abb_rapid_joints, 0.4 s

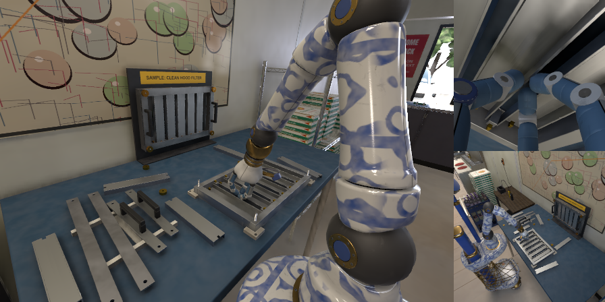R joints 28 14 1 133 11 18 -132, 420 -165 891, 28 -7 -96, -8 99 -10, 6, tips 0 -14 146, 6 5 146, -10 4 146. Torso joints 502. Base. Camera 77 333 1301, 59 -71 -39, -75 -66 7
MoveAbsJ [27.9,13.6,1.0,132.6,10.9,17.6,-132.3], vmax, fine, tool0;
g_MoveTo 6.0;
Set_thumb [0.0,-14.3,146.1];
Set_index [6.4,5.3,146.1];
Set_middle [-9.7,3.5,145.5];
Set_torso [502.0];
Set_base [0.0,0.0,0.0];

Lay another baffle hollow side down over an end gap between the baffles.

MoveAbsJ [23.8,7.3,-0.2,130.6,6.6,26.1,-124.9], vmax, fine, tool0;
g_MoveTo 36.9;
Set_thumb [0.0,-30.4,146.5];
Set_index [24.2,14.2,146.4];
Set_middle [-24.1,13.4,146.5];
Set_base [0.0,-0.1,0.0];
